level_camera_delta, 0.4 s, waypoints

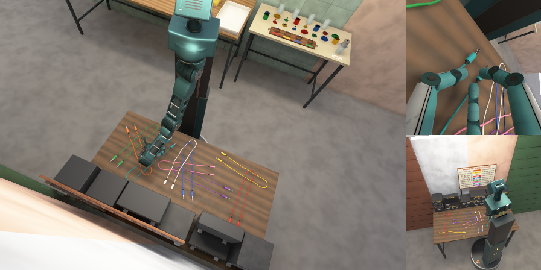R -136 1327 611, 55 56 62, 83 -42 -36, 23, tips 0 -20 153, 17 10 152, -17 10 152. Base. Camera 1374, 10 88 47, 99 -11 0

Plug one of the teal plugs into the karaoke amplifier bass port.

R515508539492506508501t500499500i501500500m499500500 B500500500
